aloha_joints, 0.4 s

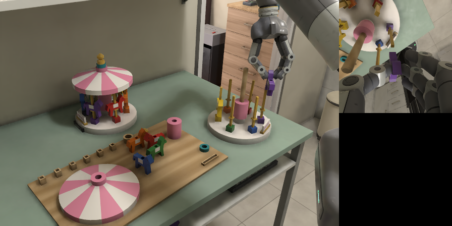R joints 24 52 -61 87 4 101 43, 295 -468 225, -20 25 -95, -95 -29 12, 11, tips 0 -18 176, 30 25 178, 0 17 180, -30 25 178. Torso joints 831. Base. Camera 273 569 635, 29 -82 -50, -94 -34 1
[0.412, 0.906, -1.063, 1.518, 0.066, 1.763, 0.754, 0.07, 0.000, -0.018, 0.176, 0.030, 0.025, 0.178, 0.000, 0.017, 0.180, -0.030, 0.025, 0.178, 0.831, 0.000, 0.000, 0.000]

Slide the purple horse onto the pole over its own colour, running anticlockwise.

[0.482, 0.971, -1.031, 1.370, 0.022, 1.836, 0.749, 0.00, 0.000, -0.012, 0.173, 0.030, 0.025, 0.178, 0.000, 0.008, 0.177, -0.030, 0.026, 0.178, 0.831, 0.000, 0.000, 0.000]
